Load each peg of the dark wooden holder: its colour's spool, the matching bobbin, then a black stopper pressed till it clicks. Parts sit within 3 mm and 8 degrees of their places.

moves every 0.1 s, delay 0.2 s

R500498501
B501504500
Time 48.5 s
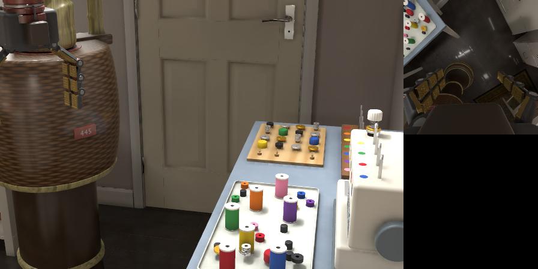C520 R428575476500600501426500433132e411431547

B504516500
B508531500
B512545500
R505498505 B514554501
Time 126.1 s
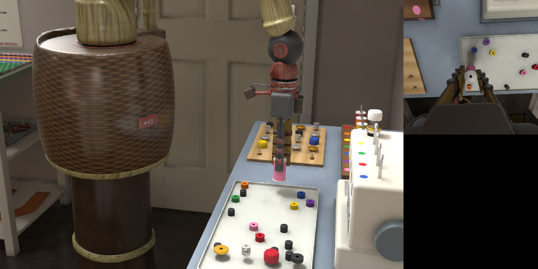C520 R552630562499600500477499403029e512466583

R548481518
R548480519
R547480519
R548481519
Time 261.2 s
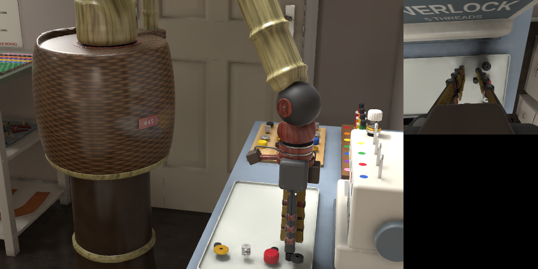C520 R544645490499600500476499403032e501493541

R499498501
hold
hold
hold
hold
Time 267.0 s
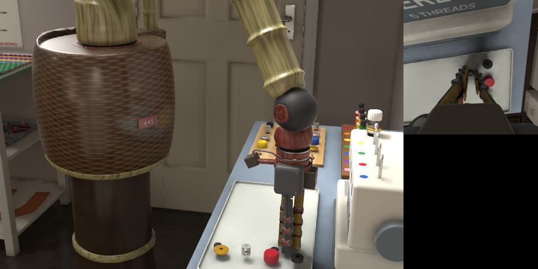C520 R542647491499600500467500406014e501495541

hold
hold
hold
hold
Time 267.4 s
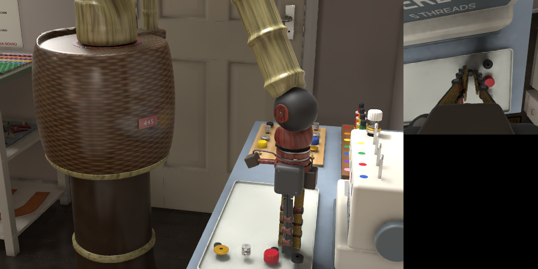C520 R542648491499600500467500406014e501495541

R499496512
R500494524500499500500
R503490539
R505487549500499500500
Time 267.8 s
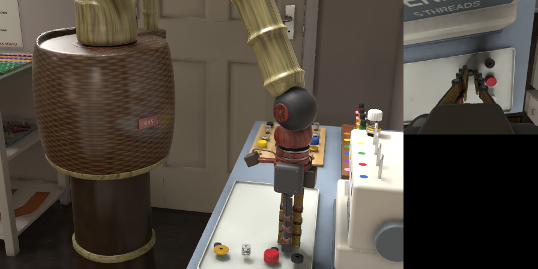C520 R543647496500600500467500406013e501492543

R508486555
R510487556501499500500
R513487555
R515487554501498500500
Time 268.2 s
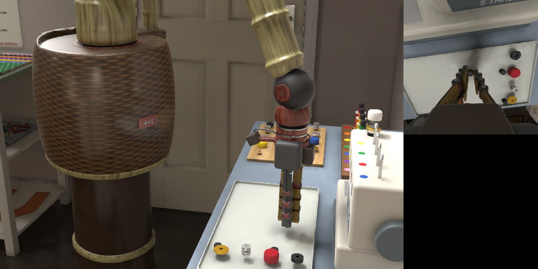C520 R546642517500600499468499405013e505483554

R517486553
R519486553
R522486551501499500500
R524487551
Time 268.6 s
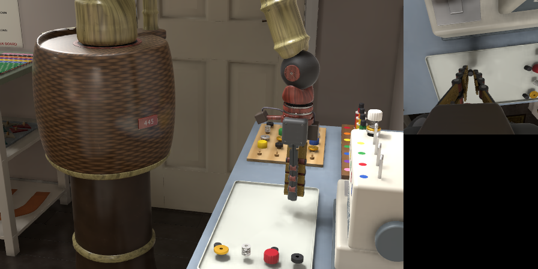C520 R553637538499600499470499405013e511476567

R526487549501499500500
R528486548501499500500
R529486547
R531486547501499499500
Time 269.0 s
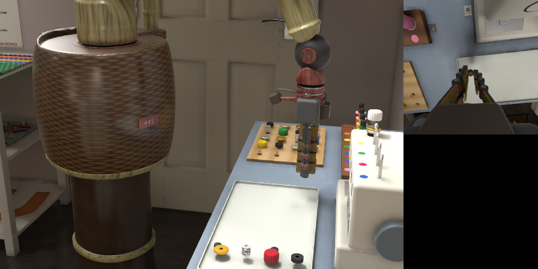C520 R564633559499600499472498404013e516472581

R533486546501498499500
R534486545
R535486543501499500500
R537486542
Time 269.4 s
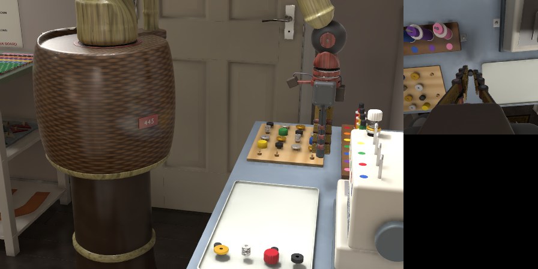C520 R577628577499600499473499404013e521471594

R538486541501499499500
R539487540
R539487538501498499500
R538487536
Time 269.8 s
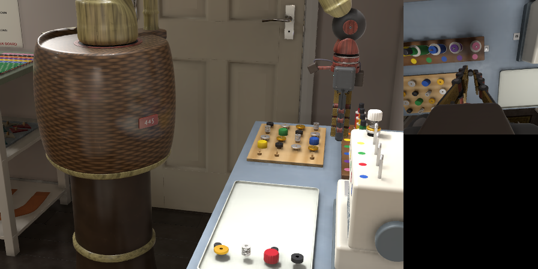C520 R593623594499600499474499403013e526473604

R535490532500499500500
R529493526500499500500
R519500517
R510504509
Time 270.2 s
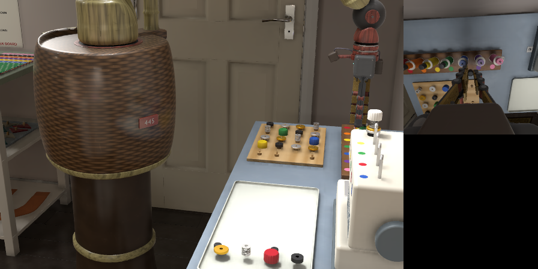C520 R608620607498600499476499403013e532478612

R502504503
hold
hold
hold
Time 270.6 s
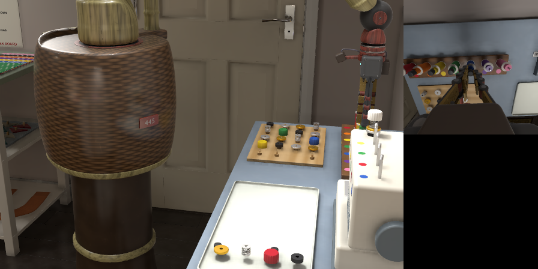C520 R611621610499600499477499403013e533481613

hold
R499500500
R499501500
R499502500
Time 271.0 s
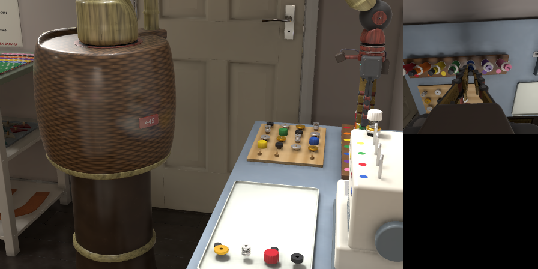C520 R611621610499600499477499403013e534481613

R499502500
R498502500
R498502500
R499502500
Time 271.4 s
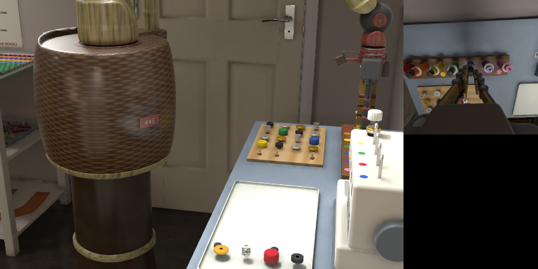C520 R611623610499600499477499403013e534482613

R499502500
hold
R498499500500500499500
hold
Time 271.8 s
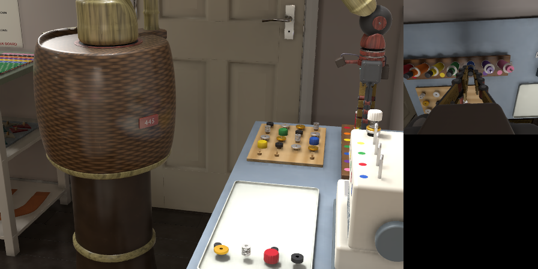C520 R611625610499600499477499403013e534484613

hold
R497503500
R496508500
R495512500
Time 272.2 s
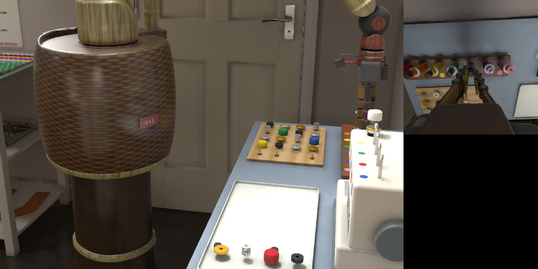C520 R611625610499600499477499403013e534483613

R494516500
R493518500
R493519500
hold
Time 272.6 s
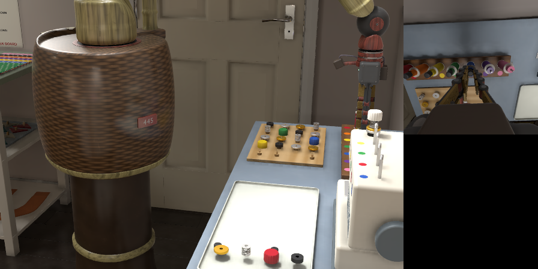C520 R611625610501600499477500403013e535484613

R493517500
R495512500
R496506500
R498501500
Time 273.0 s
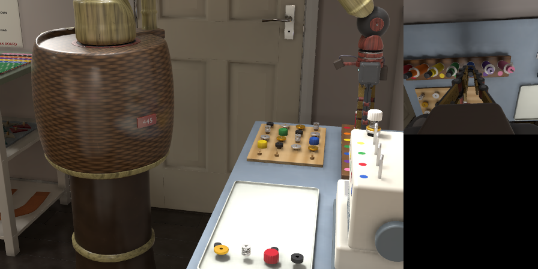C520 R611625610500600499477499403013e535485613

R498497500
R498496500
hold
hold
